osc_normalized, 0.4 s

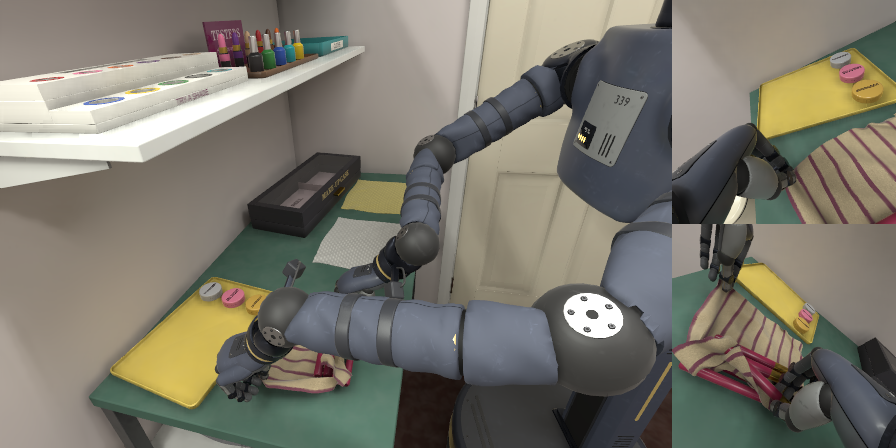R 548 94 493, 5 -1 -100, 96 -26 5, 9, tips 16 34 124, 21 59 126, 4 56 126, -12 53 122, -28 53 109. L 707 235 507, -9 -20 -98, -99 9 7, 0, tips 17 -40 125, 17 -51 125, 4 -48 126, -13 -47 122, -28 -49 109. Base. Camera 524 623 1021, 8 -86 -50, -100 -6 -6

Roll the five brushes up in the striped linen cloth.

[-0.020, -0.080, 0.016, 0.000, 0.000, 0.000, 1.00, 0.000, 0.000, 0.000, 0.000, 0.000, 0.000, 0.000, 0.000, 0.000, 0.000, 0.000, 0.000, 0.000, 0.000, 0.000, 0.000, 0.000, 0.000, 0.000, 0.000, 0.000, 1.00, 0.000, 0.000, 0.000, 0.000, 0.000, 0.000, 0.000, 0.000, 0.000, 0.000, 0.000, 0.000, 0.000, 0.000, 0.000, 0.000, 0.000, 0.000]
